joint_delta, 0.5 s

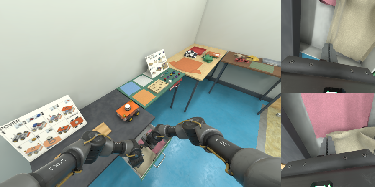R joints 53 8 -116 55 -26 -16 3, 507 -78 745, 23 21 -95, -70 -65 -31, 2. L joints 49 -7 -121 59 -47 -42 109, 414 23 745, 32 10 -94, -70 -64 -31, 2. Torso joints 937. Base. Head -5 42. Camera 134 -7 1640, 74 -6 -67, -9 -100 0

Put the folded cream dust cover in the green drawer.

R485474500438528528480498 L495499486468520500480498 B500500500
